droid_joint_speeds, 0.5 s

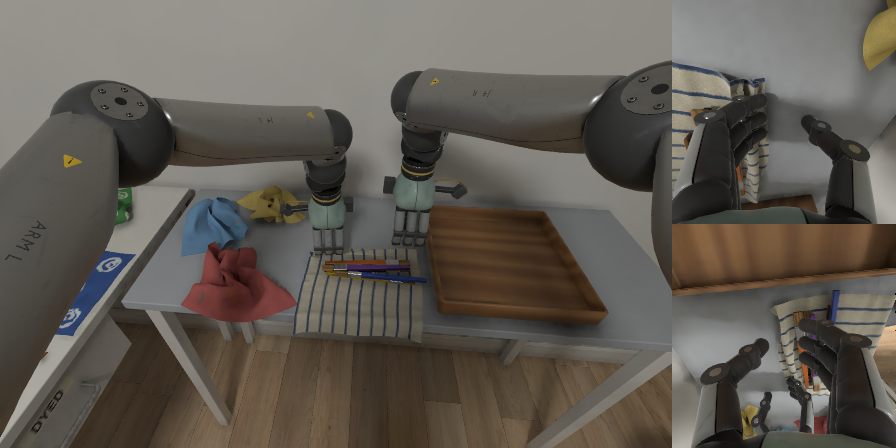R joints 111 3 -129 57 -68 38 -35, 669 -95 78, 0 0 -100, -100 1 0, 34, tips 0 -27 145, 23 25 146, 0 25 147, -23 25 146. L joints 106 6 -124 65 -61 17 -21, 692 73 23, 20 1 -98, 97 12 19, 39, tips 0 29 145, 23 -27 146, 0 -28 147, -23 -28 147. Torso joints 614. Base. Camera 140 7 549, 75 7 -66, 9 -100 0

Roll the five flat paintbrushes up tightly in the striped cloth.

[0.00, 0.00, 0.00, 0.00, 0.00, 0.00, 0.00, 0.73, 0.000, 0.000, 0.000, 0.000, 0.000, 0.000, 0.000, 0.000, 0.000, 0.000, 0.000, 0.000, -0.02, -0.07, -0.05, -0.18, 0.01, 0.09, -0.12, 0.68, 0.000, 0.000, 0.000, 0.000, -0.002, 0.001, 0.000, 0.000, 0.000, 0.000, 0.000, 0.000, 0.000, 0.000, 0.000, 0.000]
